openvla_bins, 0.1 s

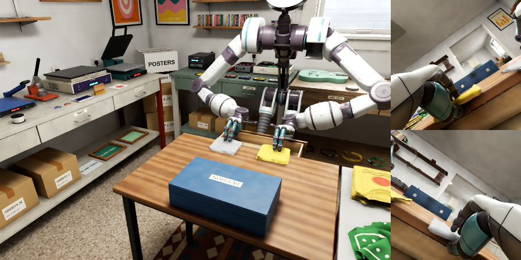R 182 50 1412, -35 86 -37, -31 -48 -82, 24, tips 21 27 153, 30 70 155, 6 73 155. L 405 92 1311, -34 86 -38, 31 48 82, 11, tips 22 -41 153, 30 -73 155, 6 -71 155. Base. Camera 1456, -2 -91 -42

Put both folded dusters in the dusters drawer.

128 128 128 128 128 128 40 128 128 128 128 126 128 128 126 128 128 128 129 128 128 128 2 128 127 128 128 130 128 128 130 128 128 128 128
